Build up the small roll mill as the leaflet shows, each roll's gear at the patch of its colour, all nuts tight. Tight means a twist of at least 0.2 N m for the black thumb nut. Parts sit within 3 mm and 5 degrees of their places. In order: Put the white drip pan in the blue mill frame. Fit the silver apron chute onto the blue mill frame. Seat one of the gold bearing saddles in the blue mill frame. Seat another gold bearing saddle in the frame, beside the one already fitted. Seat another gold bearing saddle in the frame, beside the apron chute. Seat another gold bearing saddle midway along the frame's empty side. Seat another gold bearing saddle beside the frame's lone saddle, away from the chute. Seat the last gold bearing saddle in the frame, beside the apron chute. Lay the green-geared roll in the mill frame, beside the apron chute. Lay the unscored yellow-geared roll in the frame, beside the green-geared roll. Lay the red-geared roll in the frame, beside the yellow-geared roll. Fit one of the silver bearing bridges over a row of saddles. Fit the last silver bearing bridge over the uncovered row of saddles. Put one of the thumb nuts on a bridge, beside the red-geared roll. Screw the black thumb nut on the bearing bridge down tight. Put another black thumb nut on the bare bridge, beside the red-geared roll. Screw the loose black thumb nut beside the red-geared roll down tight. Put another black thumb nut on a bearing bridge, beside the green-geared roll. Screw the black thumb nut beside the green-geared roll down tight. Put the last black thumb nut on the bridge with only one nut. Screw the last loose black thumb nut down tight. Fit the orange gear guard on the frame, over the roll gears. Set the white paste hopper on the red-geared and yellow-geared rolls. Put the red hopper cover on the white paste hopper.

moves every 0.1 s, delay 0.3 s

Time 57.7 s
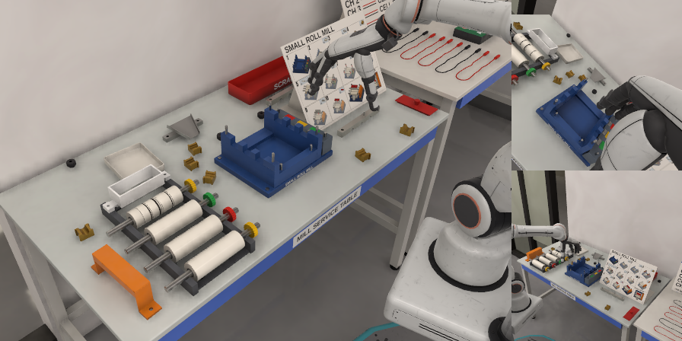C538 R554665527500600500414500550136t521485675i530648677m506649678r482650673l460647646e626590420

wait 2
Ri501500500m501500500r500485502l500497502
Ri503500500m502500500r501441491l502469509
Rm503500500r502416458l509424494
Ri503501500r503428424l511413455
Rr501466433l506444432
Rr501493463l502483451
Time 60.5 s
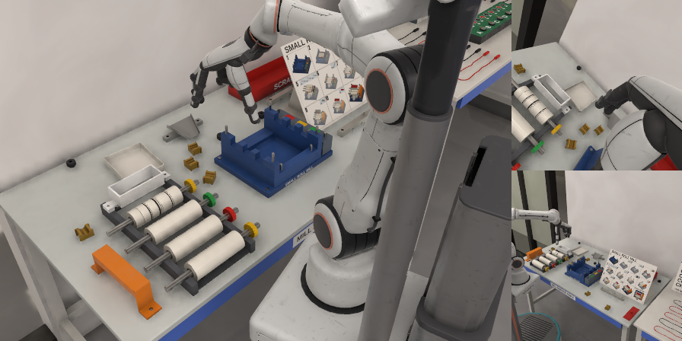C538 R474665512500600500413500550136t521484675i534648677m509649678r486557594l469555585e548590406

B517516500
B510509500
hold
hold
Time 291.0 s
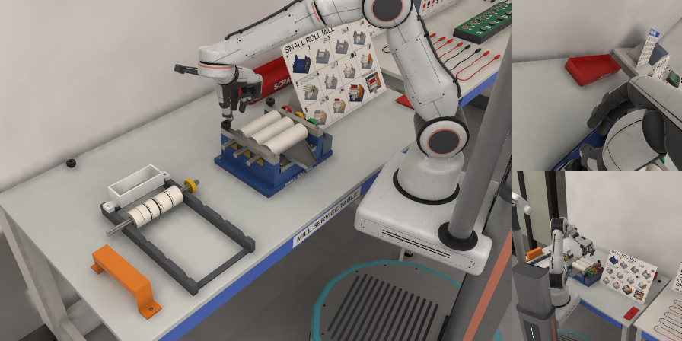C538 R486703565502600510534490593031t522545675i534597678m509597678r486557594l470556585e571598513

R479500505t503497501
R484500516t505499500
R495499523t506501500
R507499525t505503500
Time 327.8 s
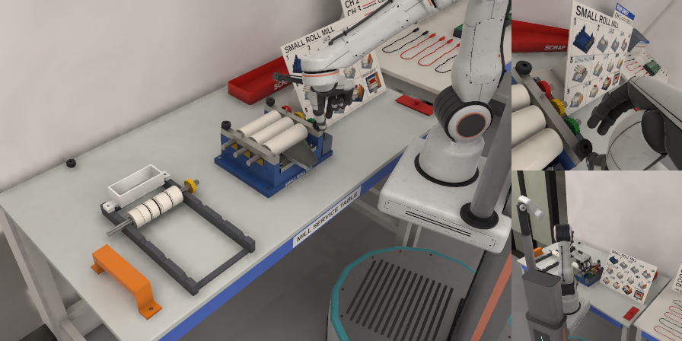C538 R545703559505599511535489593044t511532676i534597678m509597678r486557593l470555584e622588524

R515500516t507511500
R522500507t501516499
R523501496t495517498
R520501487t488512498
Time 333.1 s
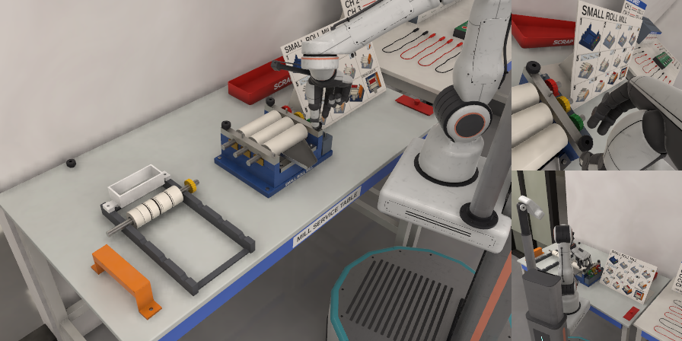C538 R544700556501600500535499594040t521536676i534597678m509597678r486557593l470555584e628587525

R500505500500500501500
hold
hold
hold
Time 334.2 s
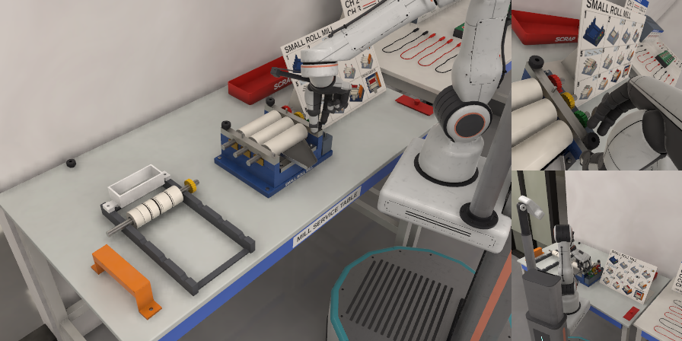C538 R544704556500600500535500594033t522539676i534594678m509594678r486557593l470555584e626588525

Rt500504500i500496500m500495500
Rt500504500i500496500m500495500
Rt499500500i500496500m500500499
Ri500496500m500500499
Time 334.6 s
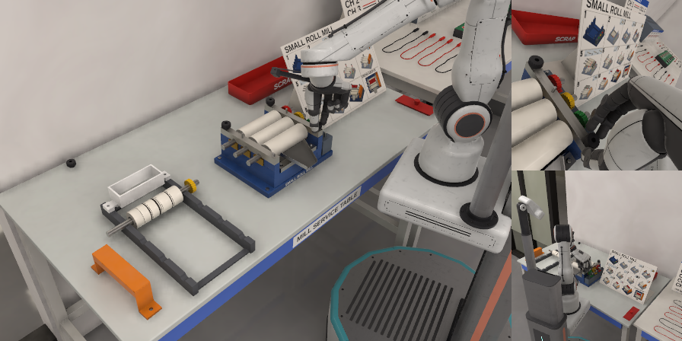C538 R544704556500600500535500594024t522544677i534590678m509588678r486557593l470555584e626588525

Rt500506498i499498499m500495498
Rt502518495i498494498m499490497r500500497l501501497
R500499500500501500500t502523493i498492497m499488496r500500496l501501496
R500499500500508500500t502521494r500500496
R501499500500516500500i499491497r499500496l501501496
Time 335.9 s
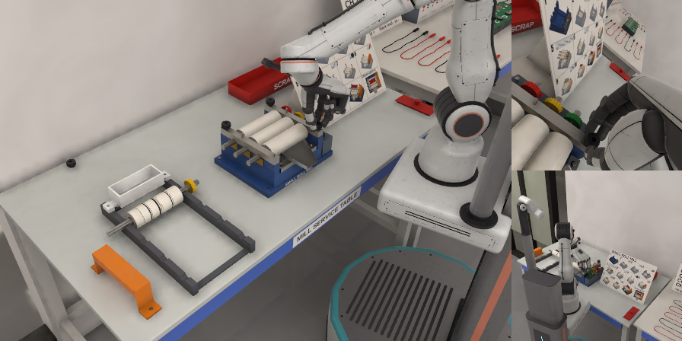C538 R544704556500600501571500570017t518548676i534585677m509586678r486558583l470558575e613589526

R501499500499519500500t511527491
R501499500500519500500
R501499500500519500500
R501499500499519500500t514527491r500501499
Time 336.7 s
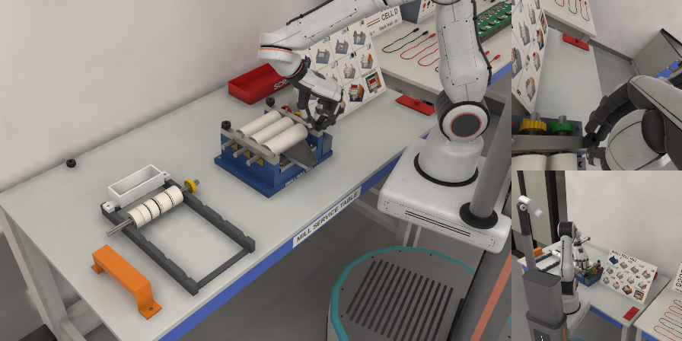C538 R543704556501600500598499522015t515549675i534585677m508585678r486560579l469560572e602592530

R501499502500519501500t517527490i497486495m500487494
R501499503500519501500
R501499503500519501500
R501499503500518501500t519527490i496484494m499490495
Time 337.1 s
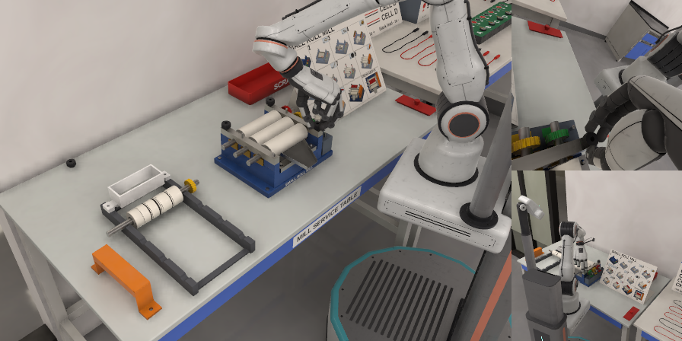C538 R544704555501600500600499493014t515549675i534586678m509582677r486561579l469560572e599594532

R501499503500511500500
R502499505500504500500
R502499505t520527490i496482493m500495498
hold
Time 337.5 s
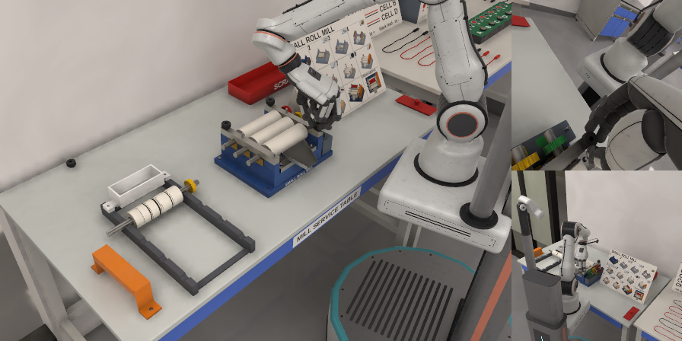C538 R543704555501600500595499468012t515550675i534587678m509579676r486561579l469560572e598594535

Rt514521493i497486495m500497499
Rt505507498i499495498m500499499
Rt500499500i500501500m500500499
Ri500501500m500501500
Rt501498500i500502500m500502500
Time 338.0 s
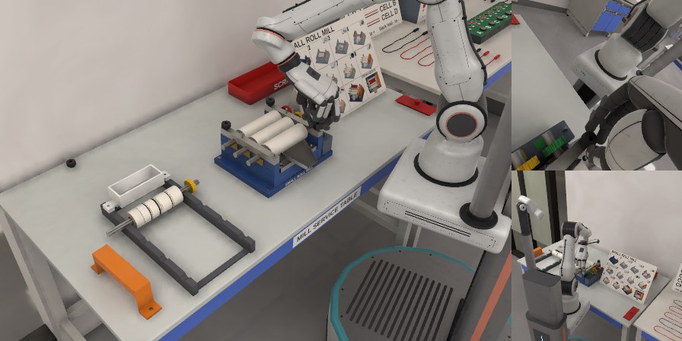C538 R543704555501600500594499466012t516550675i534587678m508578675r486561579l469560572e598594535

Rt502498500i500502500m500502500
Rt503494500i500506500m500508500r500499502l500499502
Rt505490501i499508500m501515502r500496504
Rt505492501i499505500m501517502r500497509l501497507
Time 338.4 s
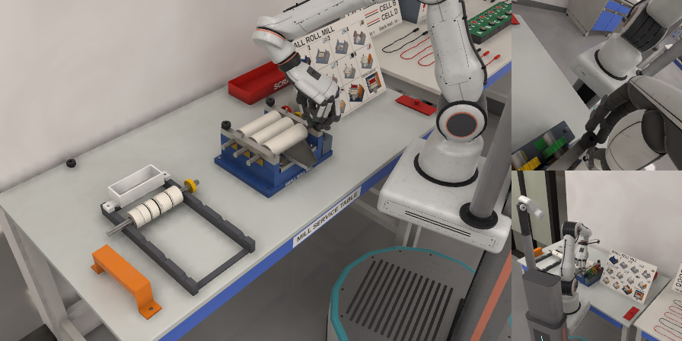C538 R543704555501600500594499466016t514547675i535589678m508580675r486561579l469560572e598594535

Ri499501500m501510502r500499506l501498504
Rm500502501r500500504l501498508
Rm500498500r500500503
Rt501500500l501499506
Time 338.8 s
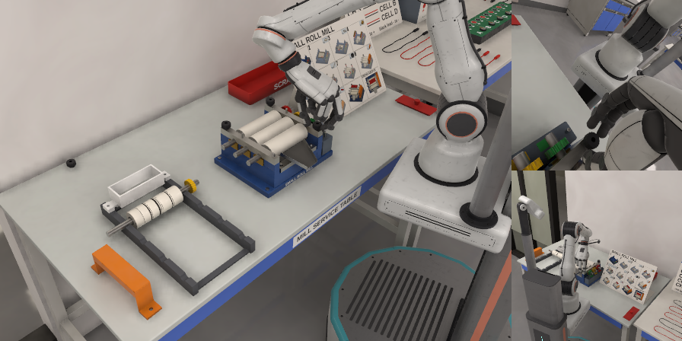C538 R544704556501600500594499466037t520538676i534596678m509596677r486557586l469557577e598594535

Rm500499500r500500503
Rr500500503
R501499500500498500500r500500503
R501499500500492500500r500500503
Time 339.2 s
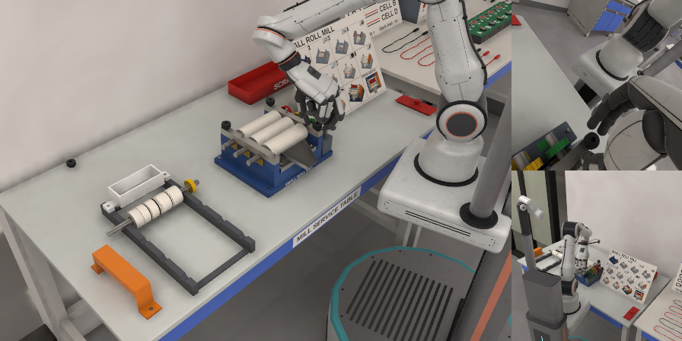C538 R543704556501600500594499466037t521537676i533595678m509596677r486557590l470555583e598594535

R501499500500486500500
R501499500500482500500
R501500500500481500500
R501500500500481500500
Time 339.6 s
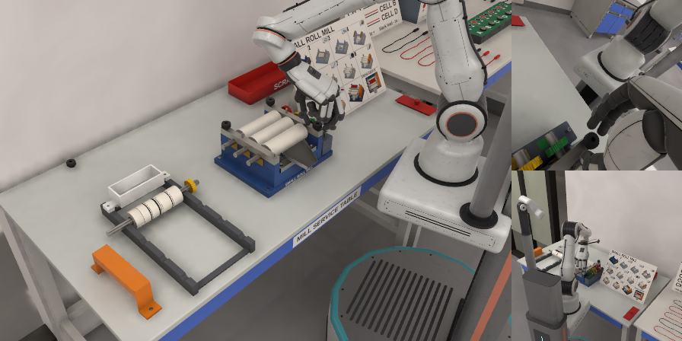C538 R543704556501600500597499474037t521537676i533595678m509596678r486557593l470555585e599594534

R501499500500482500500
R501499499500482500500
R501500500501482500500
R501500500501482500500
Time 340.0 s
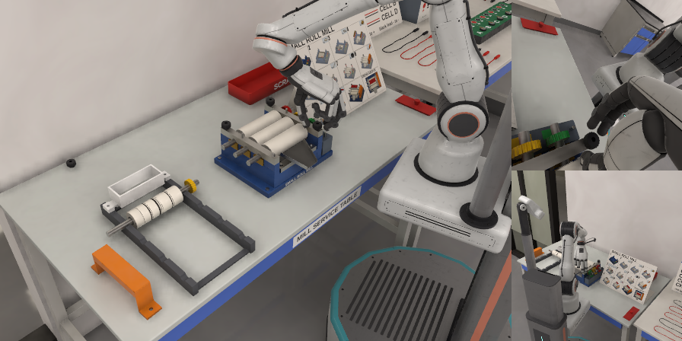C538 R543704556500600500600500503037t521537676i533595678m509596678r486557594l470555585e601593531

R501499500500484500500
R501498500500490500500
hold
R501500500
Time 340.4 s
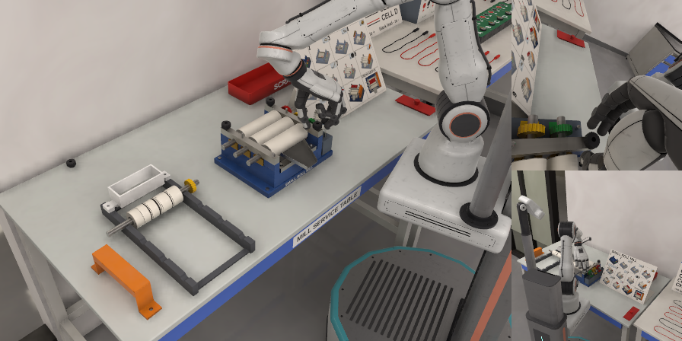C538 R543704556500600500595500530037t521537676i533595678m509596678r486557594l470555585e604592528

Rt500501500i500498500m500498500
Rt500504500i500496500m500495500
hold
Ri500496500m500495500
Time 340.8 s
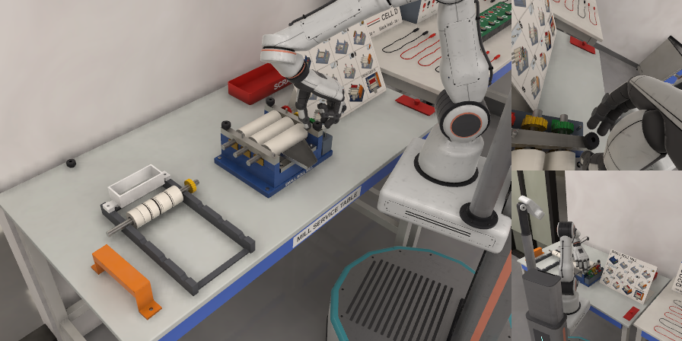C538 R544704556500600500594499535037t521537676i533595678m509596678r486557594l470555585e605591528

Rt500503500i500496500m500495500
Ri500496500m500495500
Rt500503500i500496500m500495500
Rt500503500i500501500m500501500
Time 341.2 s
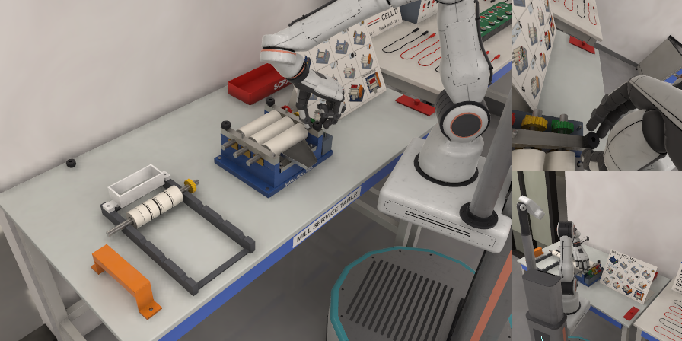C538 R544704556501600501594499535028t521541676i533590678m509590678r486557594l470555585e604591528

Rt500503500i500501500m500501500
Rt500499500i500499500m500499499
Rt501508498i499494499m500493498r500500498l500500498
Rt501515495i499490497m499489496r500500496l501500496
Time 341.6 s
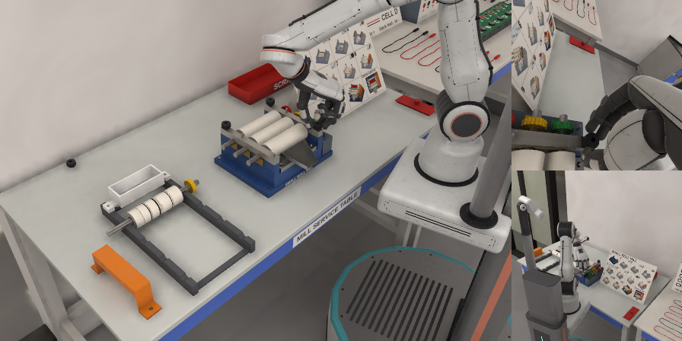C538 R544704556500600500594499535023t521545676i534589678m509588678r486557594l470555585e605591528

R501499500500501500500t501512497i499493498m500492497r500500496
R500499500500508500500t501514496i499493498m500492497r500500496l501501496
R500499501500515500500t502516495i498492497m500492496r500500496l501501496
R501499501500518500500t502518494i498490497m499491496r500500496
R501499500500518501500t504520494m499489496r500501496l500501497
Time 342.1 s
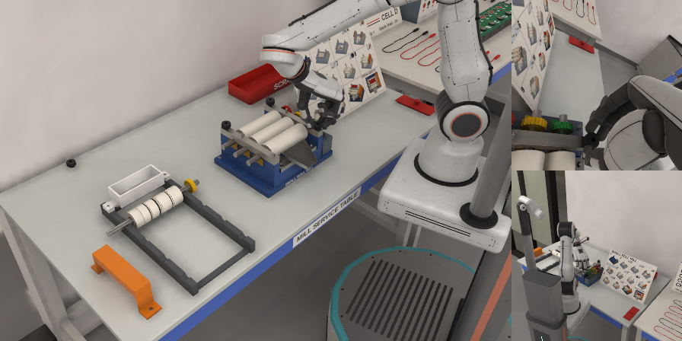C538 R544704556501600501595499530019t521546676i534587678m509585678r486557589l470556581e604592529

R501499500500519501500i498490497m499489495r500501496l500501497
R501499500499519500500r499501496l500501497
R501499500499518500500t507522493i498490497m499487495r499501496l500501497
R501499500500517501500t509525492i498489496m499485494
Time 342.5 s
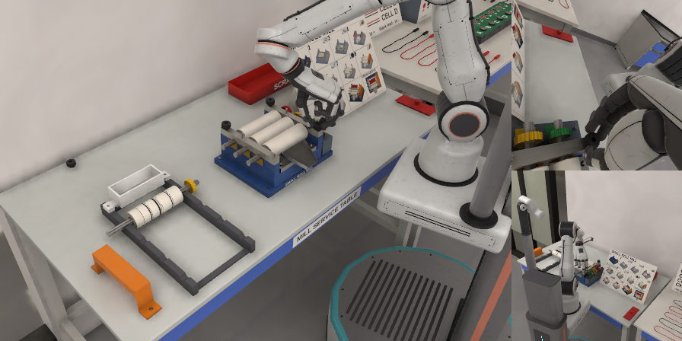C538 R544704556500600501600500503017t518547675i534585677m509586678r486558584l470557576e600593531

R501499500500511501500t510525491r500502498l500501498
Rt511525491i497489496l500501499
Rt512525491r500502499l500501499
hold
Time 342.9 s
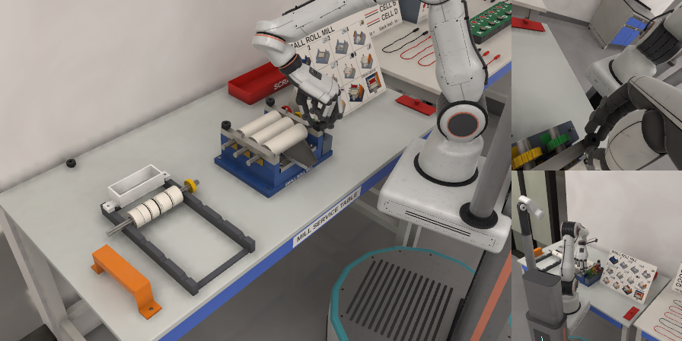C538 R544704556501600501598500481015t516548675i534584677m508585678r486558581l469558573e599594533

hold
Rt513525492i497488496r499501499
R501498499
hold
Rt514525491m500486493
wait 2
Rt507513496i498493498m500493497
R502499500t499500500i500499500m499500500
Rt499499500i500501500m500501500
R501499500t500499500i500502500m500502500
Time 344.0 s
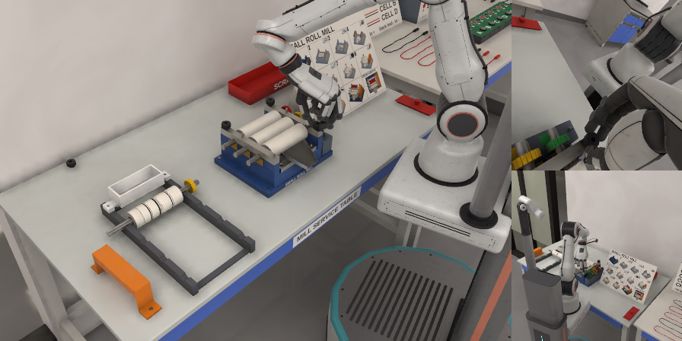C538 R543704556500600501598500481016t518548675i534585678m508585677r485561579l469559572e599594533

Rt501499500i500503500m500502500
Rt501498500i500503500m500503500
Rt502492500i499508500m500508500r500500504l501498504
Rt503493501r500498505l500498504
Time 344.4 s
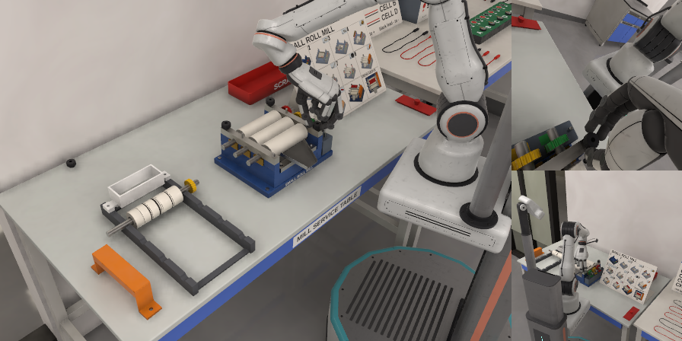C538 R544704556500600500598500480021t516545676i535588678m508587678r485561579l469559572e599594533

Rt503495501i499505500m501505500r500497510l501497508
Rt503499501i500501500l500499505
Rt502500500r500500505l501500505
Rr500500503l501500502
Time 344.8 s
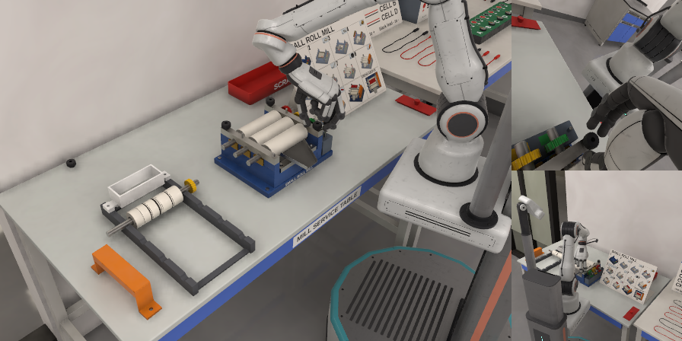C538 R544704556500600500598500480036t519538676i534595678m508595678r486558585l469557577e599594533

Rr500500503l501500502
Rl500500502
Rr500500502l500500502
R501494500r500499502
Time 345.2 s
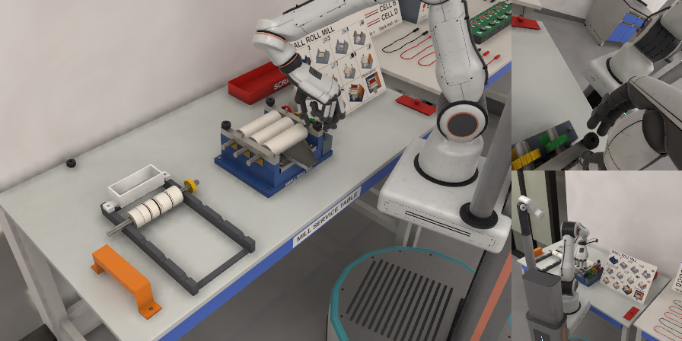C538 R544704556500600500598500480036t521538676i534595678m509595678r486558591l469556582e599594533

R501484500l501499501
R501478500l501499501
R501478500
R501484500
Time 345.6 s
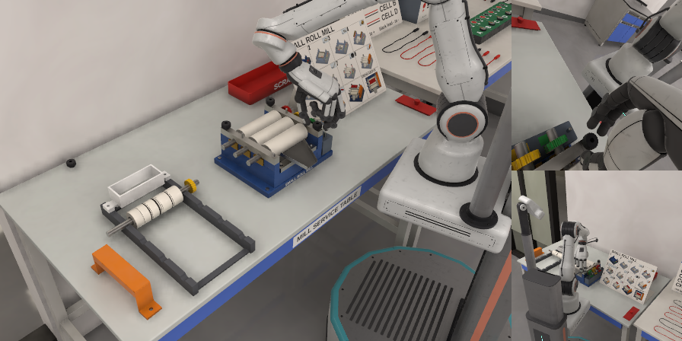C538 R544701556500600500598500480036t521538676i534595678m509595678r486557594l469556584e600593533

hold
R501499501
hold
hold
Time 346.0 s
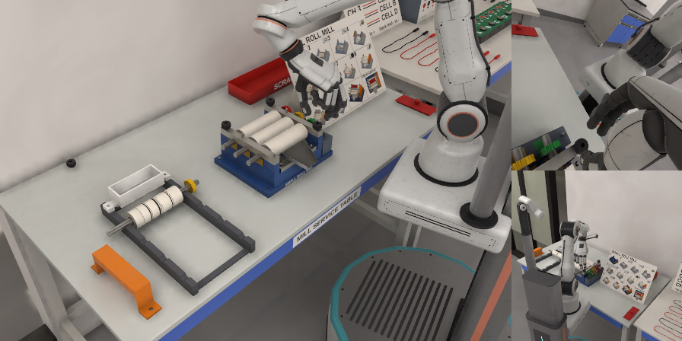C538 R544695556500600500598500480036t521538676i534595678m509595678r486557594l470555585e603592532

R501499500 B501502500
B502507500
B503514500
B505521500
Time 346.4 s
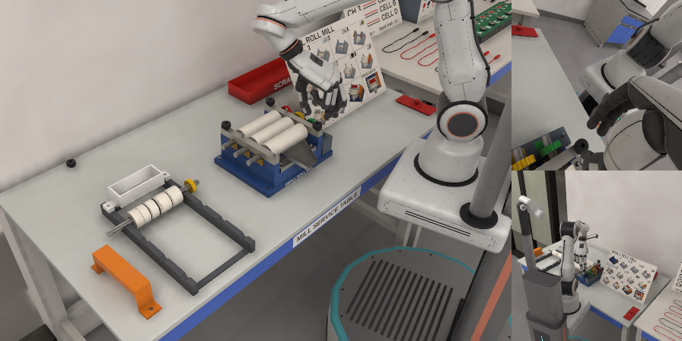C538 R544695556500600500598500480036t521538676i534595678m509595678r486557594l470555585e603592532

B507528500
B509535500
B510541500
B511547500
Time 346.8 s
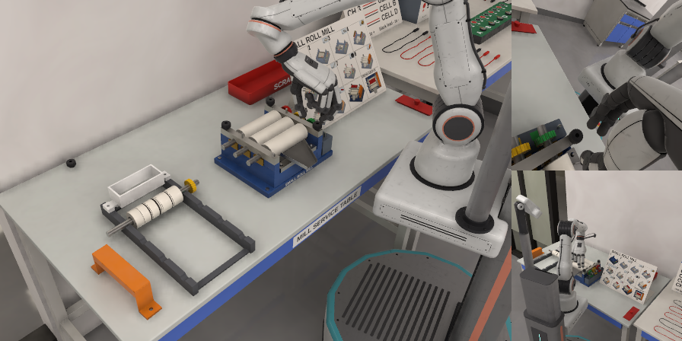C538 R537695550500600500598500480036t521538676i534595678m509595678r486557594l470555585e596592526

B513552500
B514556501
B515560501
B516564500
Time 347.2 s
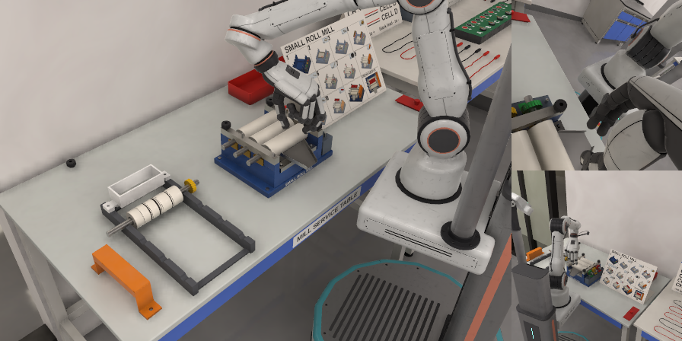C538 R523695535500600500598500480036t521538676i534595678m509595678r486557594l470555585e582592511

B517567500
B517568500
B517569500
B518570500
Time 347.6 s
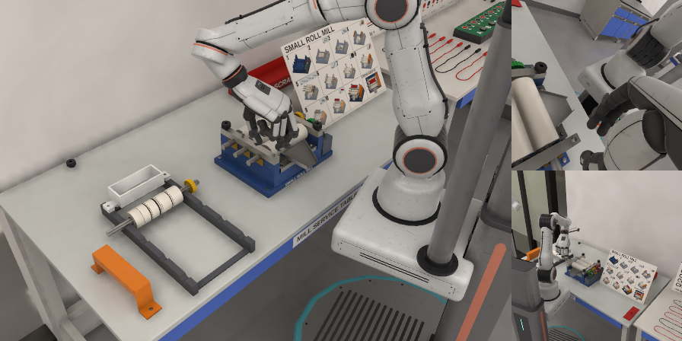C538 R503695514500600500598500480036t521538676i534595678m509595678r486557594l470555585e562592491

B517570500
B517568501
B516565501
B516563500
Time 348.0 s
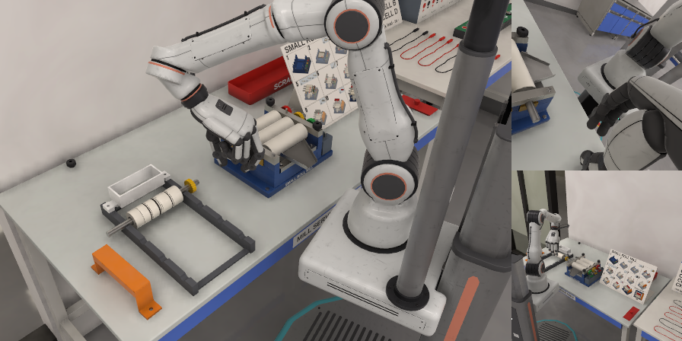C538 R481695492500600500598500480036t521538676i534595678m509595678r486557594l470555585e540592469

B514559500
B513554500
B512549500
B511544500
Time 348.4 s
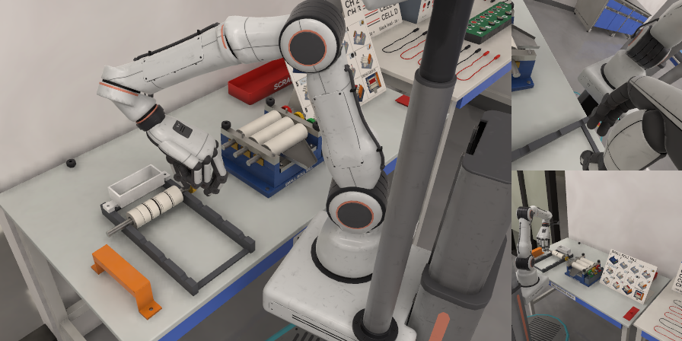C538 R461695472500600501598500481036t521538676i534595678m509595678r486557594l470555585e520592449

B510539500
B508532500
B506525500
B505518500
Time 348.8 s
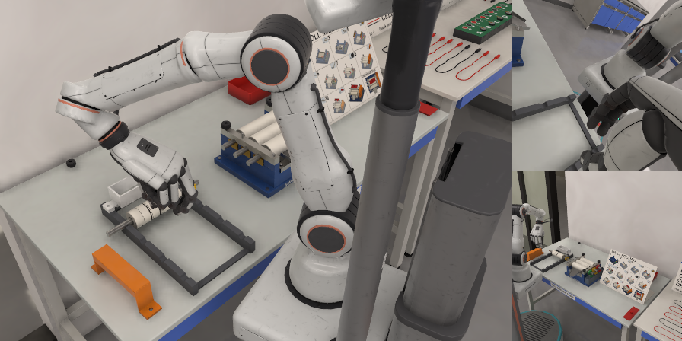C538 R446695457500600501598500481036t521538676i534595678m509595678r486557594l470555585e506592434

B503511500
hold
hold
hold
